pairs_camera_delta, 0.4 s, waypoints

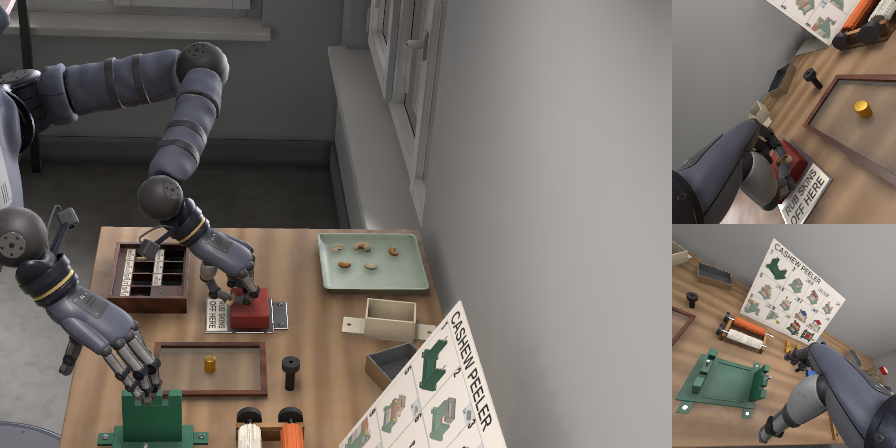R -288 193 1426, -6 86 51, 97 17 -17, 96, tips 15 -12 123, 21 106 124, 4 106 125, -13 107 122, -28 104 102. L -168 133 1876, 10 80 59, -95 -9 29, 1, tips 17 -35 106, 19 -55 107, 7 -45 62, -10 -43 56, -22 -42 51. Base. Camera 1121, 6 -86 -51

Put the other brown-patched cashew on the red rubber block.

R: position x=+0 y=-1 z=+1 rotation rx=-0.1 ry=+0.0 rz=+0.0 | L: position x=+14 y=-9 z=+34 rotation rx=-5.5 ry=-10.0 rz=+4.5 grip=-1 thumb thumb_x=+1 thumb_y=-6 thumb_z=-3 index index_x=+1 index_y=+6 index_z=-3 middle middle_x=+0 middle_y=+0 middle_z=+1 ring ring_x=+0 ring_y=+0 ring_z=+0 little little_x=+0 little_y=+0 little_z=+0 | base forward=+0 left=+0 turn_left=+0.0
